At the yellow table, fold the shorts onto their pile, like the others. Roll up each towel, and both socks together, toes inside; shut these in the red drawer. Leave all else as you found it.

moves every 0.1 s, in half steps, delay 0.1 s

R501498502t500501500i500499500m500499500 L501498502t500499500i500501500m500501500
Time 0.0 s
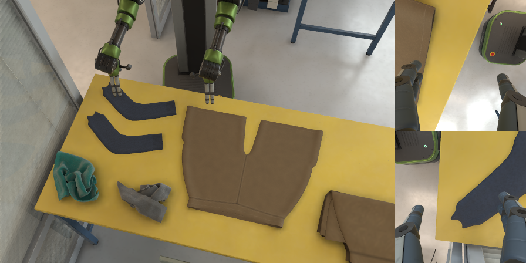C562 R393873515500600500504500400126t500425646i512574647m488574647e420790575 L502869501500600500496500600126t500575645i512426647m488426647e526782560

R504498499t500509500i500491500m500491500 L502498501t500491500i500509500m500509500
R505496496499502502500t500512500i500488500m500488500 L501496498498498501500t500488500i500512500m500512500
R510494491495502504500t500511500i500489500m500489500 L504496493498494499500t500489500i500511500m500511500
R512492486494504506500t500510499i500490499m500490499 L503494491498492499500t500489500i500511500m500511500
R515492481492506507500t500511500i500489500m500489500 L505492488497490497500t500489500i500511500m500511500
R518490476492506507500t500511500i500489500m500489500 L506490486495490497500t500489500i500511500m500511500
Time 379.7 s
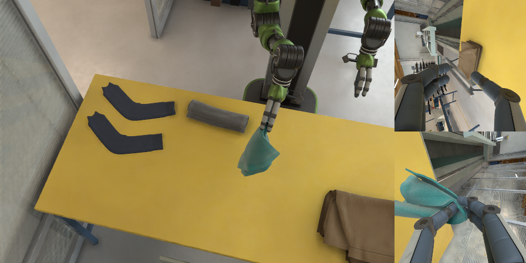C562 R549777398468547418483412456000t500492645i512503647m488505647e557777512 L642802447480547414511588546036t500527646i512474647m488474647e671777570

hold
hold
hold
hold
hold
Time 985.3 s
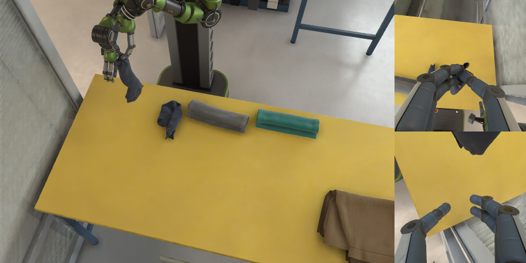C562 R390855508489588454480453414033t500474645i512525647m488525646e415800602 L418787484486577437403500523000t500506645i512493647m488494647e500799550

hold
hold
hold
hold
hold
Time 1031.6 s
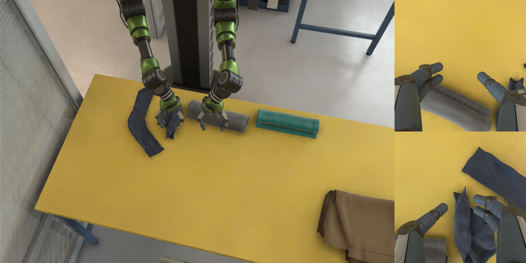C562 R458866450491593464403500523044t500470645i512530646m488531647e421796555 L506854440502593463400500497060t500539646i512462647m488462647e519801548

hold
R498504501
R497512499
R496520498
R495526496502500499500
R495530496
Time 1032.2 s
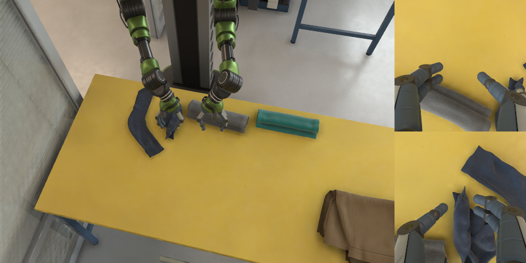C562 R458868450491593464403500523044t500470645i512530646m488531647e421795554 L505854440502593463400500497060t500539646i512462647m488462647e519801548

R495532496502500499500
R495534496502500499500
R495532496502500499500
R495526496502498499500
R496522498502500499500
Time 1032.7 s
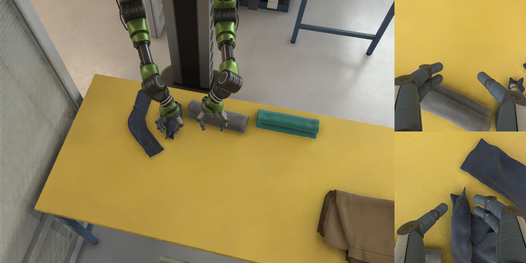C562 R457875449492593465403500523044t500470645i512530646m488531647e422794550 L505854440502593463400500497060t500539646i512462647m488462647e519801548

hold
hold
hold
hold
Rt500503500i500496500m500495499
Rt500504500m500494499
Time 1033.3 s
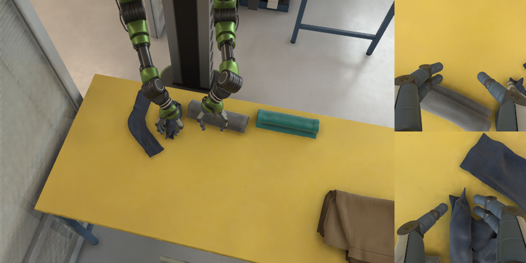C562 R457878448492594466403500523044t500470645i512530646m488531647e422793548 L505854440502593463400500497060t500539646i512462647m488462647e519801548

Ri500495500
Rt500504500i500496500m500495500
Rt500504500i500496500m500496500
Rt500504500i500496500m500496500
Rt500504500i500496500m500496500
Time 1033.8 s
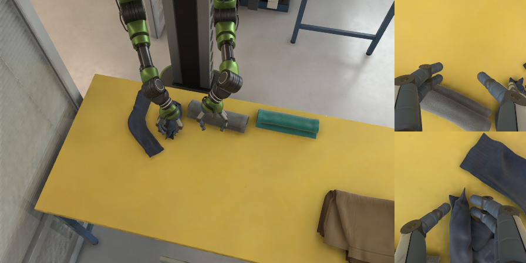C562 R457878448492594466403500523032t500475645i512524646m488523646e422793548 L505854440502593463400500497060t500539646i512462647m488462647e519801548

Rt500504500i500496500m500496500
Rt500504500i500496500m500496500
Rt500504500i500496500m500496500
Rt500504500i500496500m500496500
Rt500504500i500496500m500496500
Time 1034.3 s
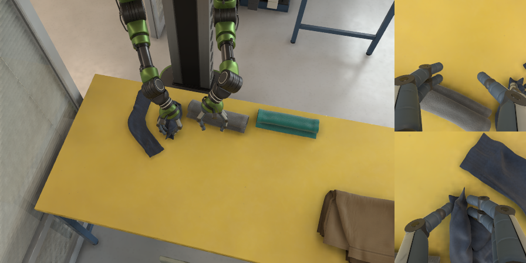C562 R457878448492594466403500523019t500482645i512518646m488517646e422793548 L505854440502593463400500497060t500539646i512462647m488462647e519801548

Rt500504500i500496500m500496500
Rt500504500i500496500m500496500
Rt500504500i500496500m500496500
Rt500504500i500496500m500496500
Rt500504500i500496500m500496500
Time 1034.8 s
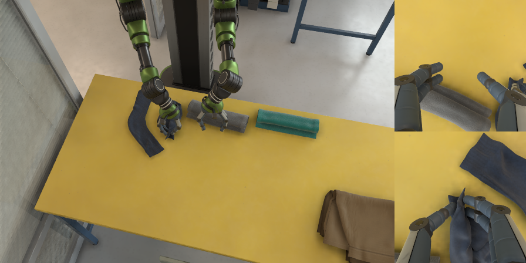C562 R457878448492594466403500523008t500487645i512513646m488512646e422793548 L505854440502593463400500497060t500539646i512462647m488462647e519801548

Rt500504500i500496500m500496500
Rt500504500i500496500m500495500
Rt500504500i500496500m500495500
Rt500504500i500495500m500495500
Rt500505500i500495500m500494500
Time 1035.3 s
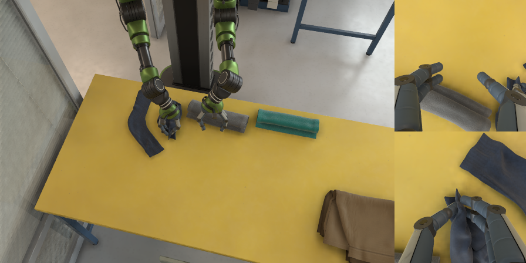C562 R457878448492594466403500523000t500492645i512508647m488507647e422793548 L505854440502593463400500497060t500539646i512462647m488462647e519801548

Rt500506500i500494500
Rt500501499i500493499m500494499
Rt500509496i500492497m500491496
Rt500516492i500487494m500486493
Rt500521490i500484492m500483492
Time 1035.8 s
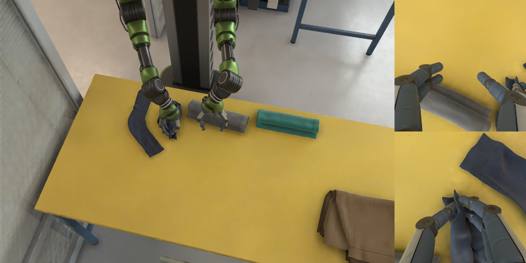C562 R457878448492594466403500523000t500492647i512505648m488505648e422793548 L505854440502593463400500497060t500539646i512462647m488462647e519801548

Ri500485492
Rt500520490
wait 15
R499494503
R500488504
R500480507
R499472510498500501500
R499464510496500500500
R500458512
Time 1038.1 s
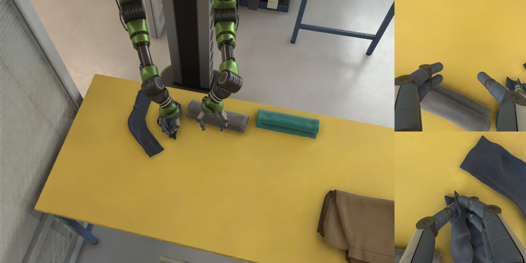C562 R457875449492594466403500523000t500493647i512505648m488505648e421794551 L505854440502593463400500497060t500539646i512462647m488462647e519801548

R501452516494500502500
R500448519494500502500
R500446522494500502500
R500446522494500502500
R501446523492500503500
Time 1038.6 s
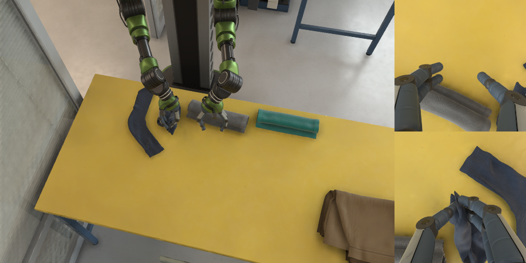C562 R457866451491592462403500523000t500493647i512505648m488505648e420797558 L505854440502593463400500497060t500539646i512462647m488462647e519801548

R500448526492500503500
R499450529490500504500
R498450530489500502500
R495452534489500502500
R496450535489500502500
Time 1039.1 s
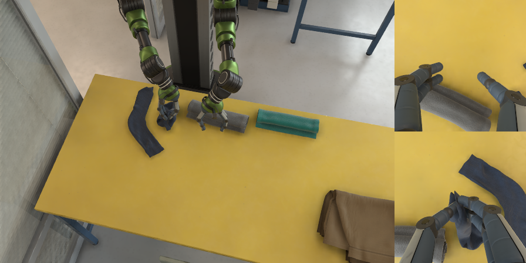C562 R457854457490589456403500523000t500493647i512505648m488505648e417800569 L505854440502593463400500497060t500539646i512462647m488462647e519801548

R496452535490500504500
R495452534490500504500
R496450531489500502500
R498450530491500501500
R498450530492500503500
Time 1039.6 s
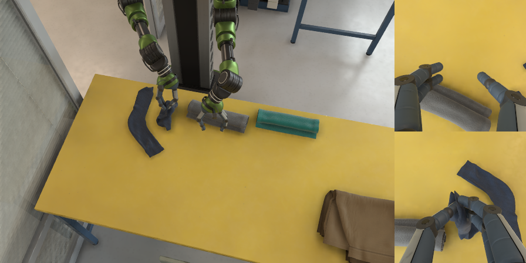C562 R456844463488585449403500522000t500493647i512505648m488505648e415801577 L505854440502593463400500497060t500539646i512462647m488462647e519801548

R498448527490500504500
R498448527490500504500
R497448525489500502500
R497452525
R498454523494500502500
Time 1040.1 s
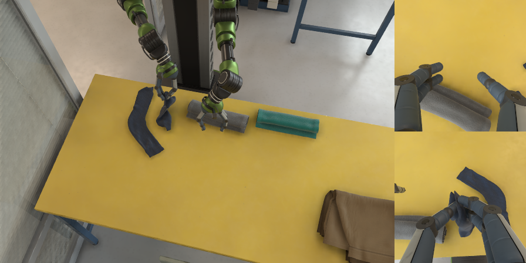C562 R456834468487582444403500522000t500493647i512505648m488505648e413802582 L505854440502593463400500497060t500539646i512462647m488462647e519801548

R498460520494500502500
R499466517494500502500
R499472513
R499478510496500500500
hold
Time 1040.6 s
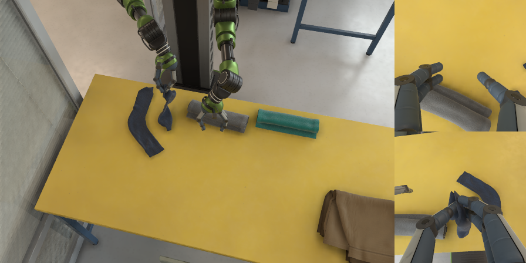C562 R455826472486579441403500522000t500493647i512505648m488505648e412802586 L505854440502593463400500497060t500539646i512462647m488462647e519801548

hold
hold
R499498503
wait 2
R499494503500498500500
R499488503498494501500
R499478503496492500500
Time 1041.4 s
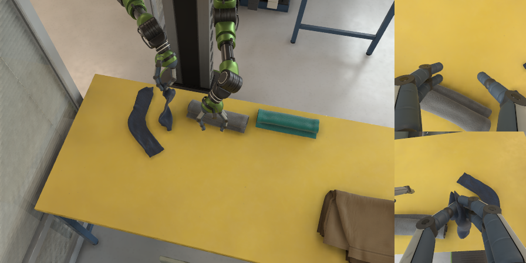C562 R455825472486579440402500522000t500493647i512505648m488505648e411802586 L505854440502593463400500497060t500539646i512462647m488462647e519801548

R500472504496488500500
R499464506494484502500
R498456504494482502500
R499450503491478501500
R501446502491476501500
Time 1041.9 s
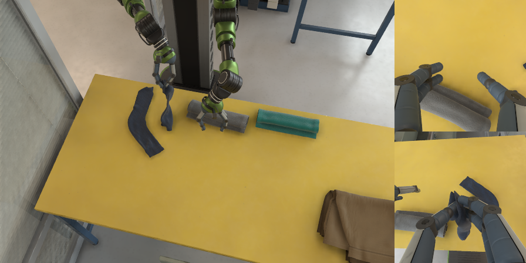C562 R455819473491577436401500513000t500493647i512505648m488505648e411802587 L505854440502593463400500497060t500539646i512462647m488462647e519801548

R499444503491474501500
R499446503491474501500
R499448503493472500500
R499450503493472500500
R501452502494474499500
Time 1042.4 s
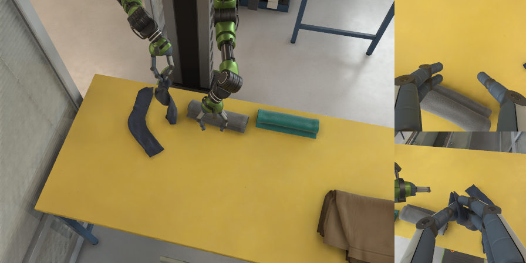C562 R456808473503573431400500495000t500493647i512505648m488505648e412802585 L505854440502593463400500497060t500539646i512462647m488462647e519801548

R501454502494474499500
R500456500494474499500
R500458500494472499500
R500460500494472499500
R500462500496472498500
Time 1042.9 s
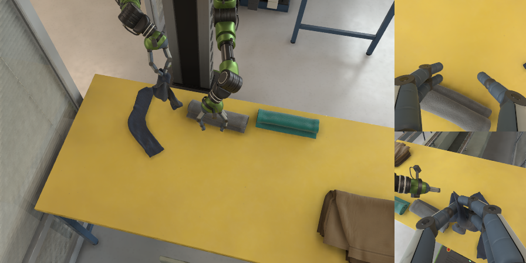C562 R456797472519569431404500474000t500493647i512505648m488505648e413801579 L505854440502593463400500497060t500539646i512462647m488462647e519801548

R499462498496474498500
R501462497496474498500
R501464497494474499500
R501464497494472499500
R501466497493472497500
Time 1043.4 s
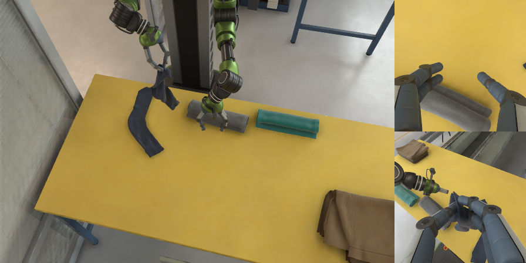C562 R457790471533567433410500455000t500493647i512505648m488505648e413800571 L505854440502593463400500497060t500539646i512462647m488462647e519801548

R501468497495472496500
R502470496495472496500
R501472494495472496500
R501476494495474496500
R500478496496476498500
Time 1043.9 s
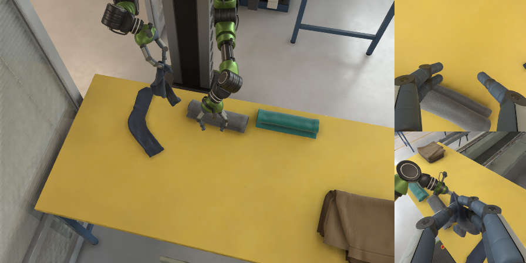C562 R458783470548563439421500438000t500493647i512505648m488505648e412798562 L505854440502593463400500497060t500539646i512462647m488462647e519801548

R501482497496480498500
R501484497496482498500
R500488500498486497500
R500492500499490498500
hold
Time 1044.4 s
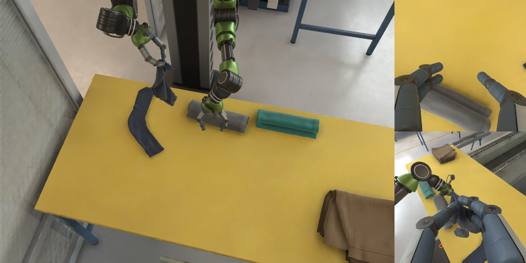C562 R458780469557561445430500428000t500493647i512505647m488505648e412797557 L505854440502593463400500497060t500539646i512462647m488462647e519801548

hold
R499498503
hold
hold
hold
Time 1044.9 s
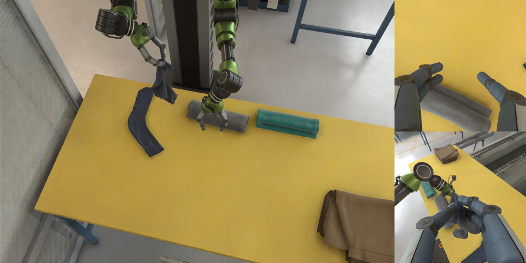C562 R458780469558561446432500427000t500493647i512505647m488505648e412797557 L505854440502593463400500497060t500539646i512462647m488462647e519801548

hold
hold
hold
hold
hold
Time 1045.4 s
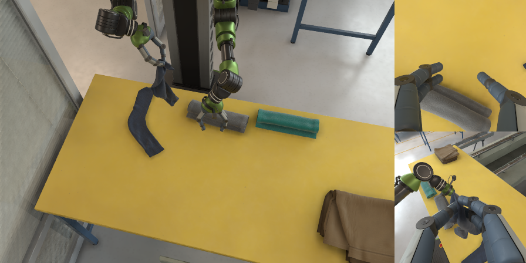C562 R458780469558561446432500427000t500493647i512505647m488505648e412797557 L505854440502593463400500497060t500539646i512462647m488462647e519801548

hold
hold
hold
hold
hold
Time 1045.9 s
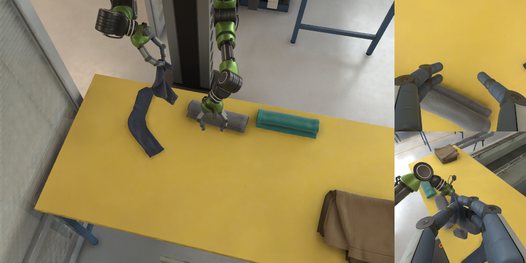C562 R458780469558561446432500427000t500493647i512505647m488505648e412797557 L505854440502593463400500497060t500539646i512462647m488462647e519801548

hold
hold
hold
hold
R501498497 L501498502
R503500493500498500500 L502498499
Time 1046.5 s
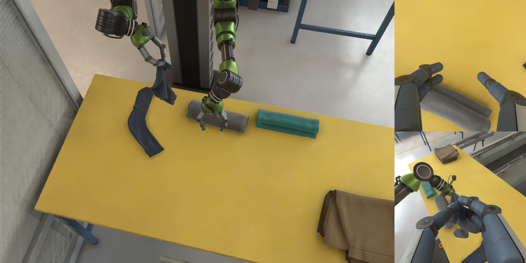C562 R458780469558561446432500427000t500493647i512505647m488505648e412797557 L505854440502593463400500497060t500539646i512462647m488462647e519801548

R503500486 L502496496
R504500483497496499500 L503496493500498500500
R504500476 L505494492
R506502472500496500500 L504494491
R507502467500494500500 L505492490498498501500
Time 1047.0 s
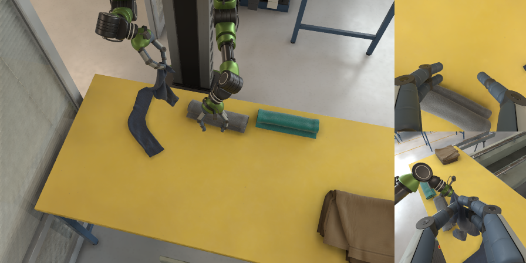C562 R459780465559560446433500426000t500493647i512505647m488505648e412796554 L506854439502593463400500496060t500539646i512462647m488462647e519801547

R509502461500494500500 L506492487498496501500
R510504456500494500500 L508492486
R511504453498494501500 L506492484500496500500
R511506450498492501500 L505494482
R510506449497492499500 L505494482500496500500
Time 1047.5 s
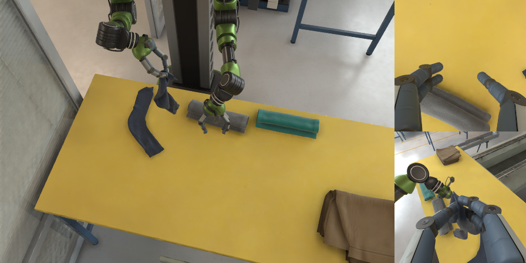C562 R461781456561560449436500423000t500493647i512505647m488505648e413792546 L507853436502593463400500494060t500539646i512462647m488462647e519800545

R510506449499492498500 L507496481
R510506449500492500500 L505496482500496500500
R511506450500492500500 L505498482499496498500
R511506450500492500500 L504498481
R510508449500492500500 L504498481498496501500
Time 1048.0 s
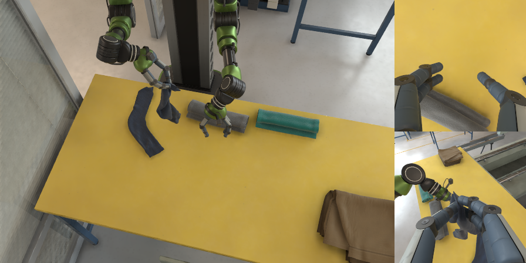C562 R464783445565560453441500419000t500493647i512505647m488505648e414787536 L509852431503593463400500491060t500539646i512462647m488462647e520799541

R508508450500492500500 L504500481498496501500
R508510450498492501500 L505500482500496500500
R508510450498492501500 L504500481500496500500
R509510451498492501500 L503502482500496500500
R509510451500492500500 L504504483500496500500
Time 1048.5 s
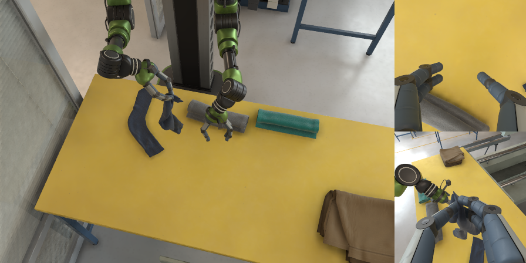C562 R467786433568560458447500415000t500493647i512505647m488505648e415778524 L510853426504593463401500488060t500539646i512462647m488462647e520798536

R509512454500492500500 L504502483
R505512456500492500500 L504502483500496500500
R506510461500492500500 L502502485
R505508466 L501504487
R504506473500496500500 L501502490499498498500
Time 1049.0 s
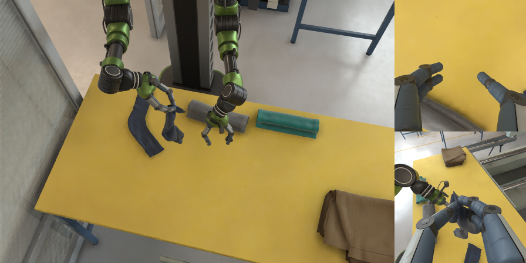C562 R469788424570560462452500412000t500493647i512505647m488505648e416770516 L511854423505593463401500486060t500539646i512462647m488462647e520797533

R503506479498496501500 L500502493
R502504485 L500502496
R501502487 L500500496500498500500
R500502493500498500500 L499500498
R499498498
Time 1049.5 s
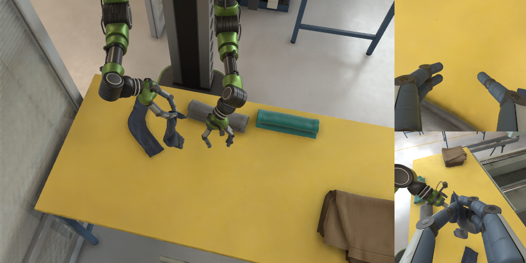C562 R470790419571560463454499411000t500493647i512505647m488505648e416763511 L511855421506593463401500485060t500539646i512462647m488462647e520797531

hold
hold
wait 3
R499502506
R497506507
R498512511
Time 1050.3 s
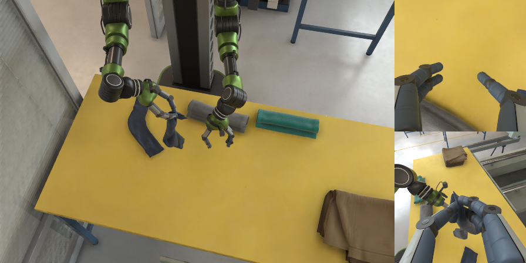C562 R470790419571560464455500411000t500493647i512505647m488505648e416762510 L511855421506593463401500484060t500539646i512462647m488462647e520797531

R497516514
R495520518
R494524520
R493528523
R493532526
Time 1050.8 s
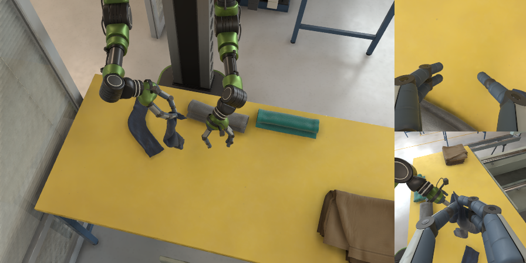C562 R469794421571560464455500411000t500493647i512505647m488505648e416765512 L511855421506593463401500484060t500539646i512462647m488462647e520797531

R491532527
R490536530499500503500
R492534531496498505500
R493534533495496508500
R493532533494496509500
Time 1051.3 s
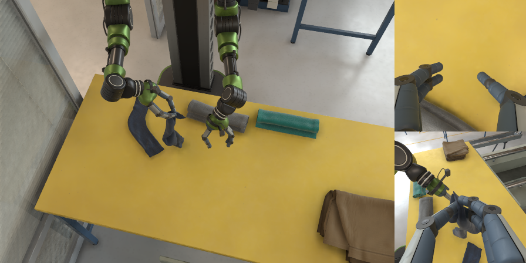C562 R467802427570561463455497411000t500493647i512505647m488505648e415773519 L511855421506593463401500484060t500539646i512462647m488462647e520797531

R493532533494494509500
R491532534493494511500
R490530533491494513500
R490532533491494513500
R490530533491494513500
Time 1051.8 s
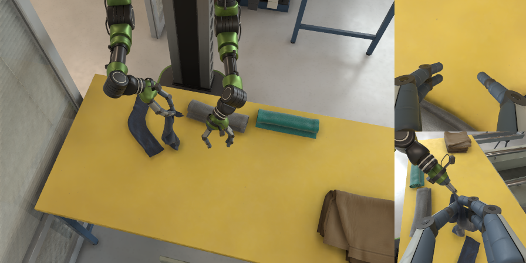C562 R466809433567564462459490409000t500493647i512505647m488505648e415777524 L511855421506593463401500484060t500539646i512462647m488462647e520796531

R491530534491494513500
R491530534491494515500
R493530533491496515500
R493530533491496515500
R492528531491496513500
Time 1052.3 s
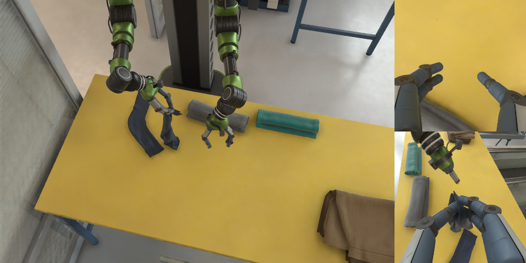C562 R464816440561568460464479409000t500493647i512505647m488505648e416784532 L511855421506593463401500484060t500539646i512462647m488462647e520796531

R492530531492496514500
R492528531491496515500
R492528531489496516500
R490528533489496516500
R492528531490496518500
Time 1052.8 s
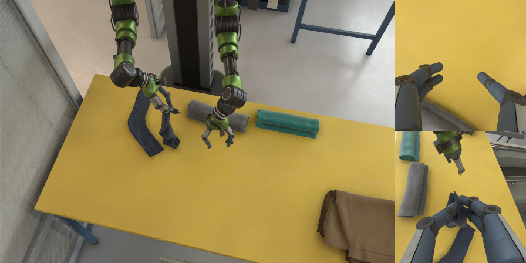C562 R462823446555572457470469410000t500493647i512505647m488505648e416789539 L511855421506593463401500484060t500539646i512462647m488462647e520796531

R493528533490496518500
R492526531490498521500
R492526531490498521500
R492526531488498522500
R492526531488496522500
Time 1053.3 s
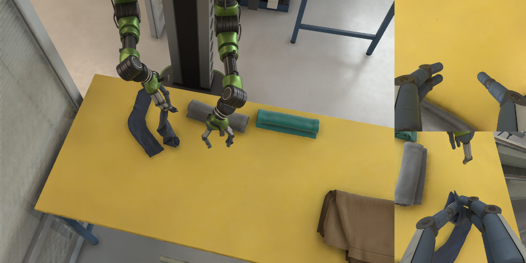C562 R460828451546575453476459412000t500493647i512505647m488505648e417792546 L511855421506593463401500484060t500539646i512462647m488462647e520796531

R492526531488496522500
R493524530488498522500
R494522528488498519500
R493518523490498518500
R494514520492498514500
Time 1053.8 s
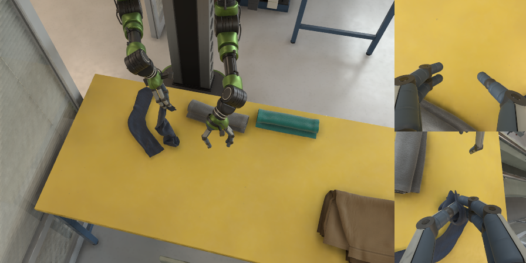C562 R458834457536577447485449416000t500493646i512505647m488505648e418796554 L511855421506593463401500484060t500539646i512462647m488462647e520796531

R496510517493500511500
R496508512494500509500
R498506508
R499502506
hold
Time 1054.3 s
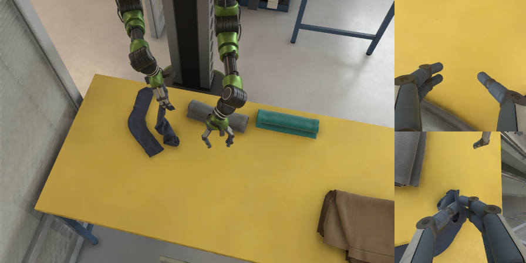C562 R457836459530577444489444418000t500493646i512505647m488505648e418797559 L511855421506593463401500484060t500539646i512462647m488462647e520796531

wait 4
R500500507
R499502513499500503500
R498506520499500506500
R499510524
R500514533497502507500
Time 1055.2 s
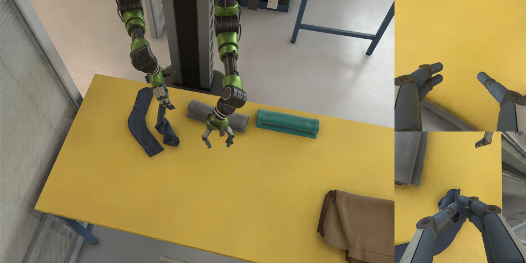C562 R457837461529577443490443418000t500493646i512505647m488505648e418798561 L511855421506593463401500484060t500539646i512462647m488462647e520796531

R500518538498502508500
R501518542496500509500
R501520542499500510500
R501518542499500510500
R502520541499500510500
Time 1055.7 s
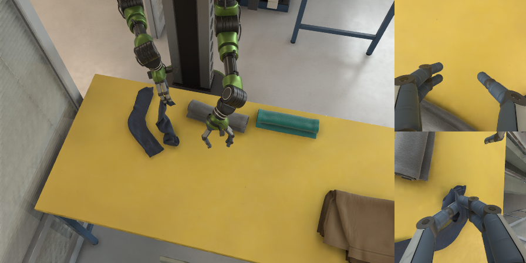C562 R457841469523578442494442419000t500493646i512505647m488505648e417800569 L511855421506593463401500484060t500539646i512462647m488462647e520796531

R501520539498500508500
R501522539500498507500
R502522541503498508500
R502522541503498508500
R506520539503498508500
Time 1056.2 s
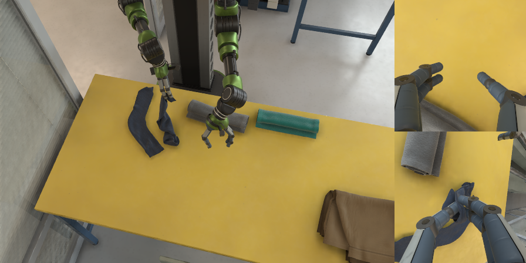C562 R458846477519580443498442419000t500493646i512505647m488505648e416801575 L511855421506593463401500484060t500539646i512462647m488462647e520796530

R506522539504498507500
R505522537504498507500
R505522537506498506500
R503522538507496507500
R506524539507496507500
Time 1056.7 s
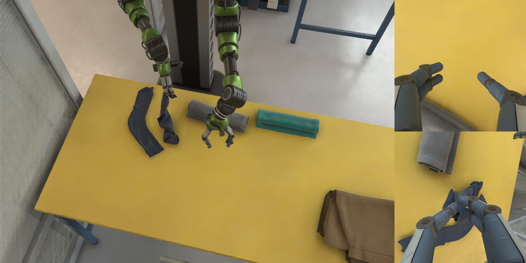C562 R459850484516582445501444417000t500493646i512505647m488505648e415801579 L511855421506593463401500484060t500539646i512462647m488462647e520796530

R506524539505496508500
R506524536505496508500
R506524536507496507500
R506524536508496509500
R505522535507496507500
